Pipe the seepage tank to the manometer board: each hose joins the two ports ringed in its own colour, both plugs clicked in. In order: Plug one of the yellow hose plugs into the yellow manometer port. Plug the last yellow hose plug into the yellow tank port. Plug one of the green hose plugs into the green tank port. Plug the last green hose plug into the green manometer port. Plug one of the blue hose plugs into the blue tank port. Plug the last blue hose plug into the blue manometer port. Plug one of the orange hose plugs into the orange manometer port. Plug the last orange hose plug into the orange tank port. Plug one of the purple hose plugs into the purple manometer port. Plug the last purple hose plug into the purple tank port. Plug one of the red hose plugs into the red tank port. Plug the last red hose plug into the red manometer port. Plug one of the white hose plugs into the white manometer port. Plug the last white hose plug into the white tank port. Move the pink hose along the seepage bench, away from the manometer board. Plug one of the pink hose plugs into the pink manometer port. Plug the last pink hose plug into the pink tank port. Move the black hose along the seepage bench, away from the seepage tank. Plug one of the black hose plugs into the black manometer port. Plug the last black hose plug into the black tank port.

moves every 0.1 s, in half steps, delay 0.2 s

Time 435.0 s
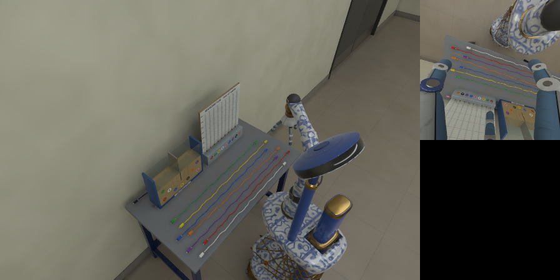C547 R606822566500600501420500440142t500418647i571541647m429541647e621789491

hold
B502503506
B506509521
B511517539
B514523552
B515524555
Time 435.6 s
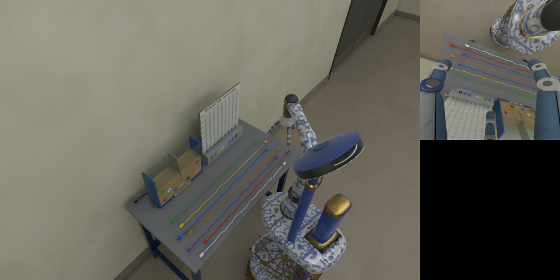C547 R600822565500600501423500436142t500418647i571541647m429541647e619789491

B513521549
B509515535
B504507515
hold
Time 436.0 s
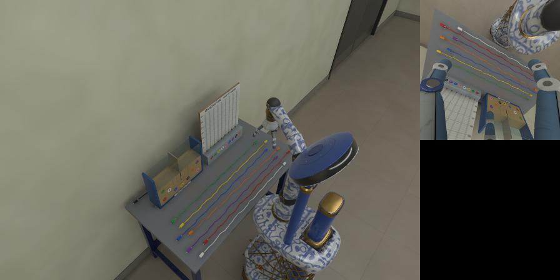C547 R576822558500600501433501425142t500418647i571541647m429541647e607789488

hold
hold
hold
hold
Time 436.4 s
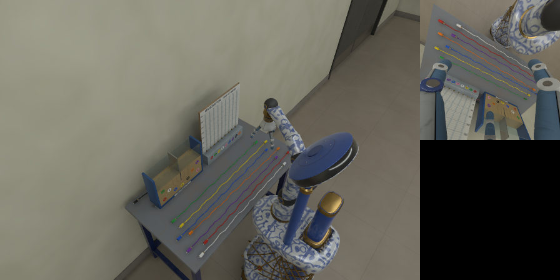C547 R575822557500600501434500425142t500418647i571541647m429541647e605789488

hold
Rt500505500i493496501m507496501
Rt500521505i478487505m522487505
Rt500541507i472484506m528484506
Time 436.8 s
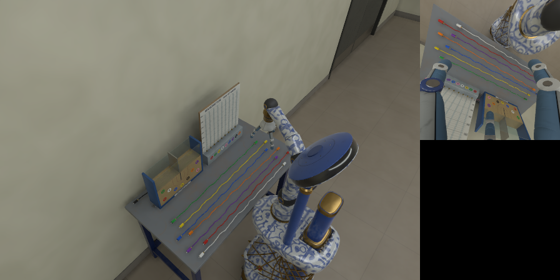C547 R575822557500600501434500425142t500418647i570541647m430541647e605789488

Rt500541504i472484503m528484503
Rt500530500i472484499m528484499
Rt500517496i477487496m523487496
Rt500512495i483490495m517490495
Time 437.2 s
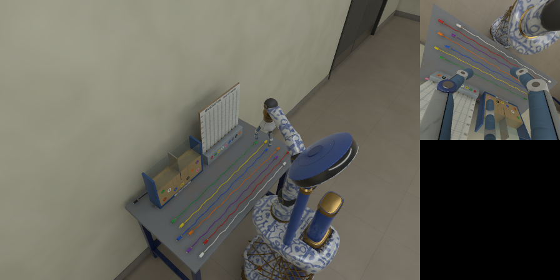C547 R575822557500600501434501425071t500461653i540523652m460523652e605789488

Rt500509495
hold
Ri498499499m502499499
hold
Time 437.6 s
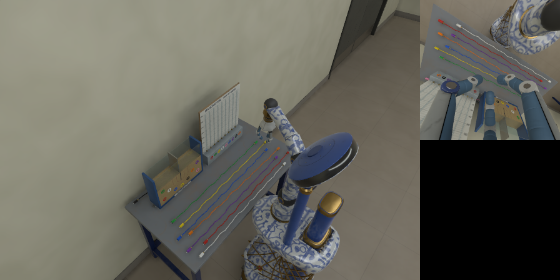C547 R575822557500600501434501425029t500477647i519511647m481511647e605789488

hold
R503522519503500497500
R506546539508500494500
R508566556511500491500
R511578566512500490500
R510590575515500487500
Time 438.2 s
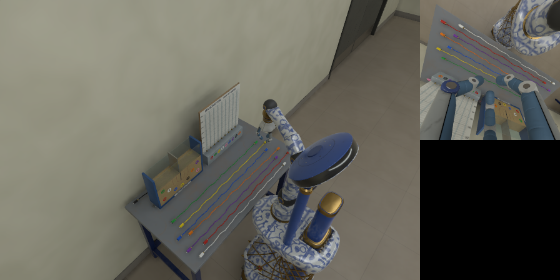C547 R575827561502600503434504425027t500479647i518511647m482511647e604789488

R510598580517500486500
R510602583517500486500
R511604585518500487500
R510602583518500487500
